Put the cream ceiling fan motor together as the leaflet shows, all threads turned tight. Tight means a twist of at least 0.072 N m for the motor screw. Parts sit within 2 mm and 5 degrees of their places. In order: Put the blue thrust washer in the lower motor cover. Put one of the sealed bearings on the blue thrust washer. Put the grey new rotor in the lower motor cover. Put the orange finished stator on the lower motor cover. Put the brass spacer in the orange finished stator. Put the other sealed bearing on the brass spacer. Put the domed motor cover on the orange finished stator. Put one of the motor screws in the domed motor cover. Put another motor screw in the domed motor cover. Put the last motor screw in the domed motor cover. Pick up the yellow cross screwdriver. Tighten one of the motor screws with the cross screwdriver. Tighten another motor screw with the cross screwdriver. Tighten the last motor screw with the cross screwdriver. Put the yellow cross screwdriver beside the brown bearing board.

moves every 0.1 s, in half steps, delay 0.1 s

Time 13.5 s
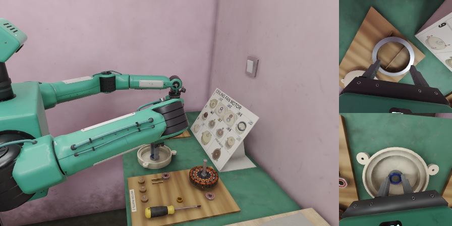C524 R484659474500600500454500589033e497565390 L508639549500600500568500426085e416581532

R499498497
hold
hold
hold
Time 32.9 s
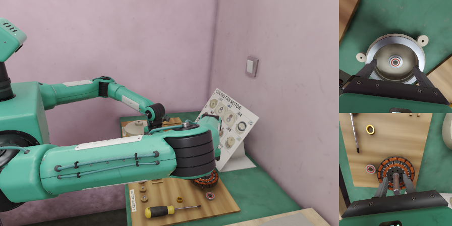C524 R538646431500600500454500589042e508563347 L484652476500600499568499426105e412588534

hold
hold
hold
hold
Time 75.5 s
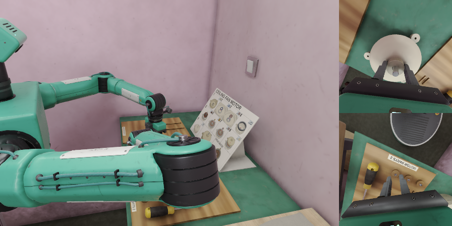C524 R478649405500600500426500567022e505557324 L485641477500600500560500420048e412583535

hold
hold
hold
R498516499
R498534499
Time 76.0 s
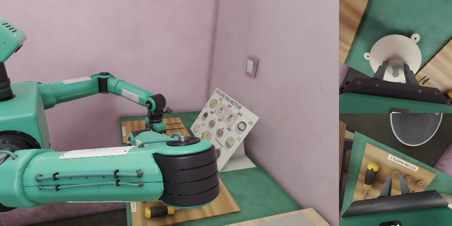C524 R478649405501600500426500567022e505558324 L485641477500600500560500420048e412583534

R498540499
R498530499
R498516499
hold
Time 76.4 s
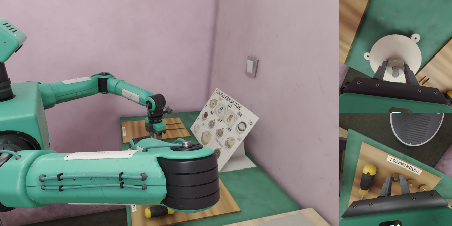C524 R478656404500600500426500567022e506562326 L485641477500600500560500420048e412583535

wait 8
R497500501
hold
hold
R497498501499500502485
hold
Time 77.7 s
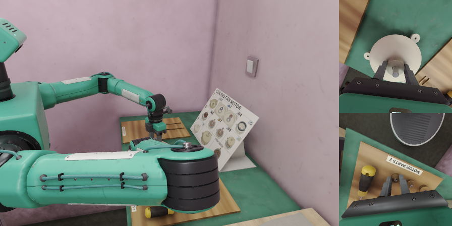C524 R478657405500600500426500567022e506562326 L485641477500600500560500420048e412583535

hold
hold
hold
hold
L497496501
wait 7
L497498501500500500513
L497502501
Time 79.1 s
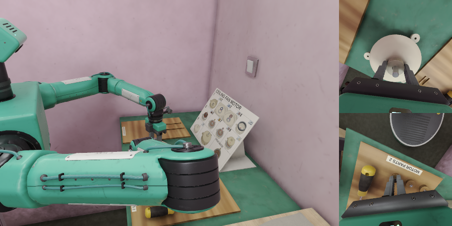C524 R478657405500600500426500567008e506562326 L485641477500600500560500420048e412583535

L496504498
hold
R498498499 L498500499
hold
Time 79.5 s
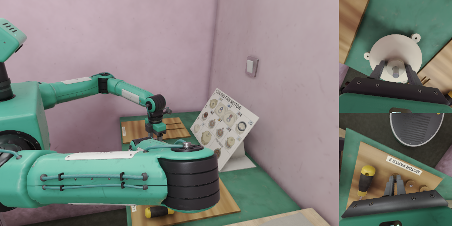C524 R478657405500600500426500567008e506562326 L484642477500600500560500420061e412583535

R498494499 L498492499
R498482499 L498476499
R497466501 L498458499
R496448509501494498500 L497442501
R495440524501488498500 L494434504
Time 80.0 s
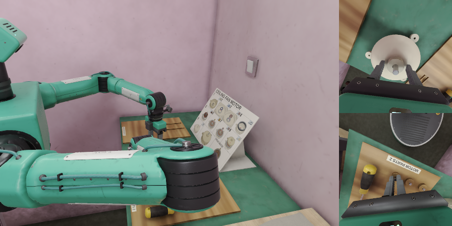C524 R478652405500600500426500567008e505559325 L484637477500600500560500420061e412580535

R494450555500482500500 L482436520
R494470583499480502500e507484583 L467446542
R493486600499480502500e508492601 L451456567
R492494602500480500500e504502604 L439464582
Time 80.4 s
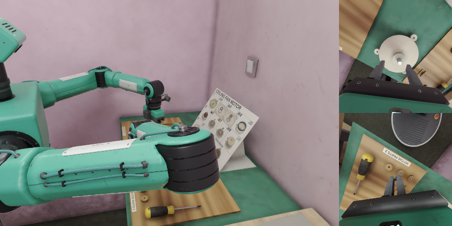C524 R477643418500600500418500557008e506555339 L480624482500600500560500420061e404575540

R490498601503482499500e500506599 L435464587
R492498598503482499500 L433464586
R494498597502482501500 L433464586
R496500589500484500500 L436466585
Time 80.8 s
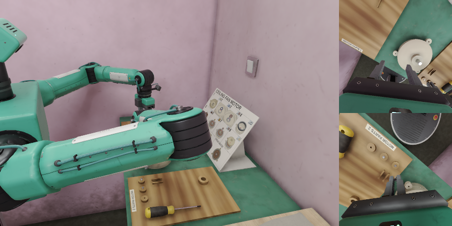C524 R476643439500600500411500546008e505557359 L467617501500600500560500420061e385573549

R495508566500488500500 L438466586e416492524
R496514542503490499500 L437464583e415490520
R498510519 L436464580e418490515
L440466576
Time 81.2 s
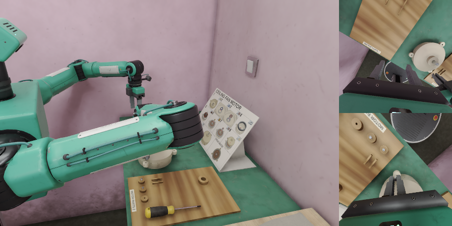C524 R476645452500600500407500538008e504560369 L453610519500600500560499420061e367571554

R500498496500500500500 L451472566
R500498496 L464478547
L480488524
hold
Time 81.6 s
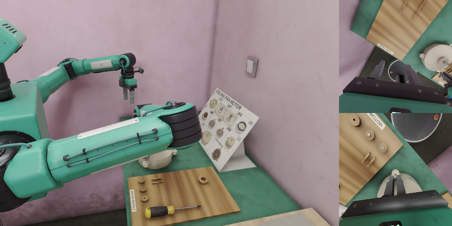C524 R476645452500600500407500537008e504560369 L444606532500600500560500420061e357571554

L499498497
hold
hold
hold
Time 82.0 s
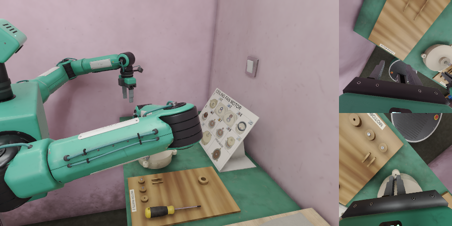C524 R476646452500600500407500537008e504560369 L444605532500600500560500420061e357571555

R500498496 L500498496
L501498494
hold
hold
hold
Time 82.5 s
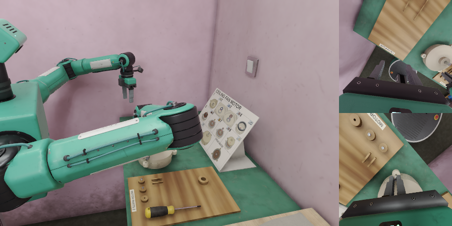C524 R476645452500600500407500537008e504560369 L444606532500600500560500420061e357571554

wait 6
R499502497
R498506499
R496510498
R497510496
R497510496
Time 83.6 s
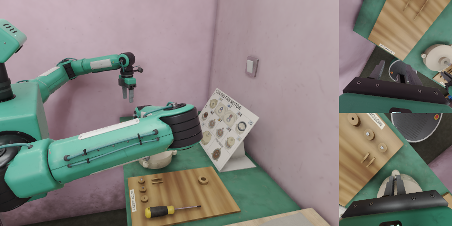C524 R475647452500600500407500538008e504561369 L444606532500600500560500420061e357571554

R499510497
R499510497
R501508498e499502506
R499508497
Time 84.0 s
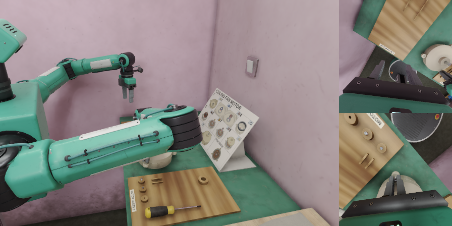C524 R475650452500600500407500537008e504562370 L444605532500600500560500420061e357571554

R499508497
R499512497
R499510497
hold
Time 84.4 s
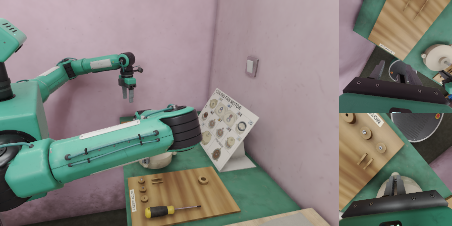C524 R476652452500600500407500537008e504562370 L444606532500600500560500420061e357571555

R499498497
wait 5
R499498497500500500510
hold
R499500497
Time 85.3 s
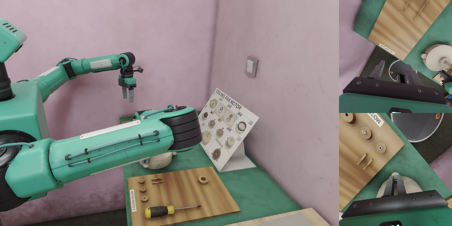C524 R476652452500600500407500537018e504563370 L444606532500600500560500420061e357571555

hold
hold
R499496497
R499490497500500500506
R499474497
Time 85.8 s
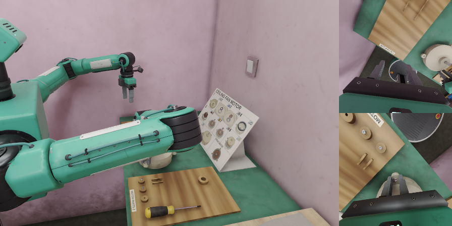C524 R476652452500600500407500537018e504562370 L444606532500600500560500420061e357571555

R498462490500504500500
R498462471500518500500
R500474445500530500500
R501494414500538500500
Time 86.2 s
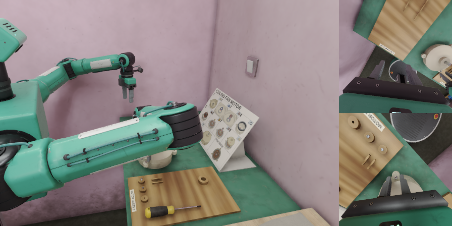C524 R475645449500600500411500545024e505558364 L444606532500600500560500420061e357571555

R499510394500542500500e511486410
R498516386500544500500
R498514395500540500500
R497512417500532500500
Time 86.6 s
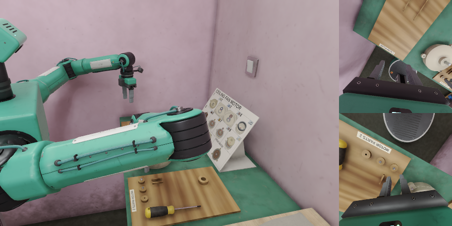C524 R475647427500600500428500569024e506556345 L444605532500600500560500420061e357571555

R499510440500524500500
R500504467
R500500487498504499500
hold
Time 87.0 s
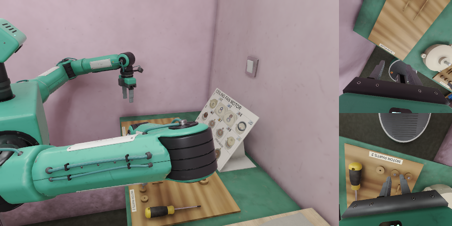C524 R475649417500600501438499579024e506557337 L444605532500600500560500420061e357571555

hold
R499500497
hold
R501504498
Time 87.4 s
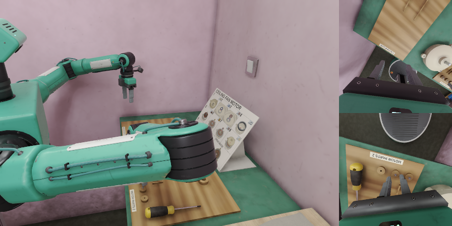C524 R475649417500600500439500579024e506557338 L444606532500600500560500420061e357571555

R504520502
R505534504
R502536501
R500528500
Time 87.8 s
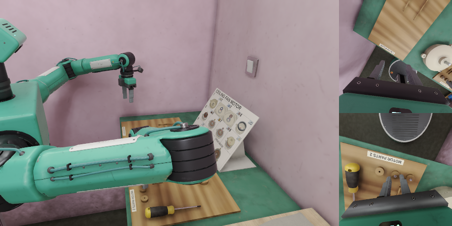C524 R476655418500600500438500579024e507560339 L444606532500600500560500420061e357571555

R499514497
R499504497
hold
hold
hold
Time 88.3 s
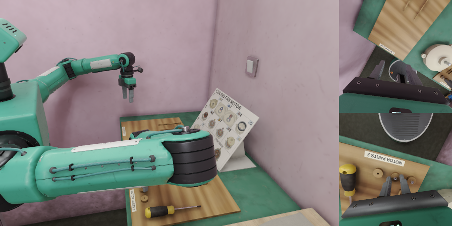C524 R476657418500600500438500579024e508562340 L444606532500600500560500420061e357571555

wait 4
R499498497500500500483
hold
hold
hold
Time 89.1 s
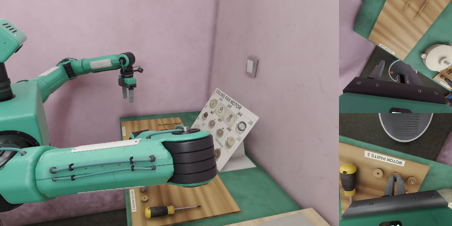C524 R476657418500600500438500579008e508562340 L444606532500600500560500420061e357571555

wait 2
R498484499e498488499
R498466499e495478496
R501444503500506500500e493468492
R507430512500512500500e492464494
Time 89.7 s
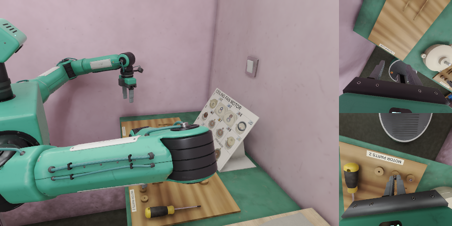C524 R476650418500600500440500580008e507558339 L444606532500600500560500420061e357571555

R520430538500518500500e493466514
R532444564500522500500e496474538
R543468582500522500500e498492561
R548486591500520500500e499506572
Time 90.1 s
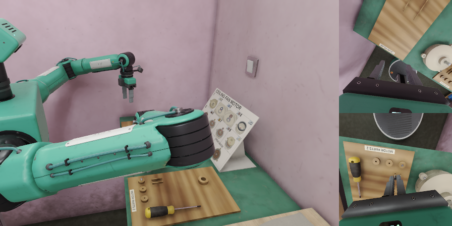C524 R483639430500600500452500588008e505552346 L444606532500600500560500420061e357571554

R549496594500520500500e498514579
R549498594502520501500e496516580
R549500594502518501500
R551500593503518499500
